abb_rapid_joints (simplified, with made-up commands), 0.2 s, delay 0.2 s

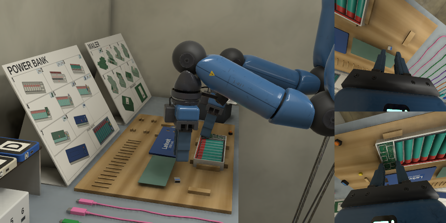R joints -24 -7 113 -5 -94 23, 414 -89 48, 23 0 -97, 0 100 0, 33. L joints -1 5 108 0 -113 18, 453 208 83, 0 0 -100, -29 96 0, 27. Torso joints 733. Base. Camera 359 1089 435, 14 -95 -28, -98 -17 7
T_ROB_R: MoveAbsJ [-24.0,-6.6,112.8,-5.2,-94.2,22.9], v10, fine, tool0;
T_ROB_R: g_MoveTo 32.6;
T_ROB_L: MoveAbsJ [-1.1,4.6,108.0,0.0,-112.6,17.9], v10, fine, tool0;
T_ROB_L: g_MoveTo 27.0;
Set_torso [733.4];
Set_base [0.0,0.0,0.0];

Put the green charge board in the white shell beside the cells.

T_ROB_R: MoveAbsJ [-23.9,-6.7,112.6,-5.2,-93.9,22.9], v10, fine, tool0;
T_ROB_R: g_MoveTo 47.6;
Set_base [-0.1,0.0,0.0];
